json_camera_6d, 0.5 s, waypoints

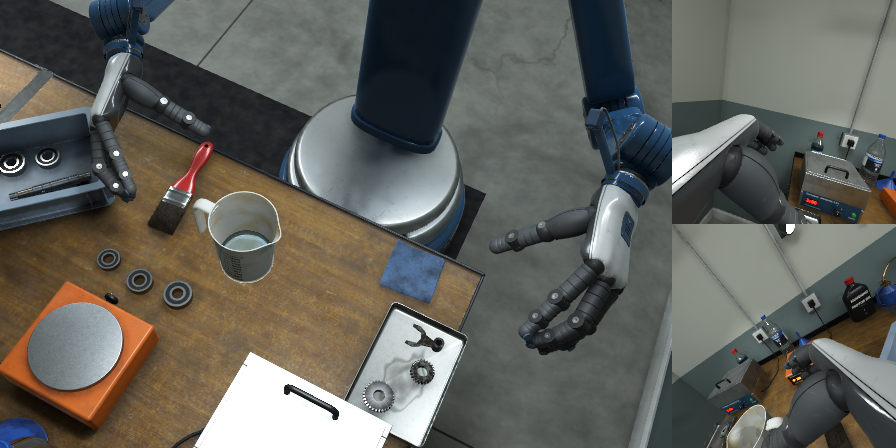R -288 -113 1153, 69 73 4, -66 64 -40, 136, tips 21 -16 175, 30 149 177, 6 149 178, -18 150 173, -40 147 146. L 255 87 971, -80 49 35, -10 -69 72, 136, tips 21 15 175, 30 -148 177, 6 -149 178, -18 -150 173, -40 -147 146. Camera 2029, 7 -50 -86
{"right": {"position": [-0.288, -0.113, 1.153], "rotation": [0.313, -0.249, -0.917, -0.656, 0.642, -0.398], "gripper": 0.136, "thumb": [0.021, -0.016, 0.175], "index": [0.030, 0.149, 0.177], "middle": [0.006, 0.149, 0.178], "ring": [-0.018, 0.150, 0.173], "little": [-0.040, 0.147, 0.146]}, "left": {"position": [0.255, 0.087, 0.971], "rotation": [-0.593, -0.539, -0.598, -0.101, -0.687, 0.720], "gripper": 0.136, "thumb": [0.021, 0.015, 0.175], "index": [0.030, -0.148, 0.177], "middle": [0.006, -0.149, 0.178], "ring": [-0.018, -0.150, 0.173], "little": [-0.040, -0.147, 0.146]}}

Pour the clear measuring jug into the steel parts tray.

{"right": {"position": [-0.264, -0.061, 1.187], "rotation": [0.263, -0.389, -0.883, -0.426, 0.774, -0.468], "gripper": 0.136, "thumb": [0.021, -0.015, 0.175], "index": [0.030, 0.148, 0.177], "middle": [0.006, 0.149, 0.178], "ring": [-0.018, 0.150, 0.173], "little": [-0.040, 0.147, 0.146]}, "left": {"position": [0.255, 0.088, 0.972], "rotation": [-0.593, -0.540, -0.598, -0.101, -0.687, 0.720], "gripper": 0.136, "thumb": [0.021, 0.015, 0.175], "index": [0.030, -0.148, 0.177], "middle": [0.006, -0.149, 0.178], "ring": [-0.018, -0.150, 0.173], "little": [-0.040, -0.147, 0.146]}}
